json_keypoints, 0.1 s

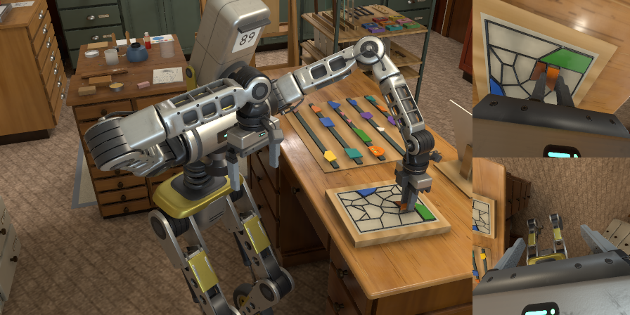R 318 -126 352, 0 0 -100, 0 -100 0, 110. L 447 373 53, 0 0 -100, 88 -47 0, 20. Base. Camera 925 -707 931, -64 55 -54, 68 73 -5
{"right": {"points": [317.6, -125.7, 472.0, 317.6, -60.7, 352.0, 317.6, -190.7, 352.0]}, "left": {"points": [446.9, 373.1, 173.0, 464.6, 363.6, 53.0, 429.2, 382.5, 53.0]}, "base": [0.0, 0.0, 0.000]}

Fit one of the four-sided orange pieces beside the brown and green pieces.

{"right": {"points": [317.7, -125.7, 472.0, 317.6, -60.6, 352.0, 317.6, -190.6, 352.0]}, "left": {"points": [446.7, 374.0, 167.4, 463.0, 365.2, 47.4, 430.2, 382.7, 47.4]}, "base": [-0.2, 0.0, 0.000]}
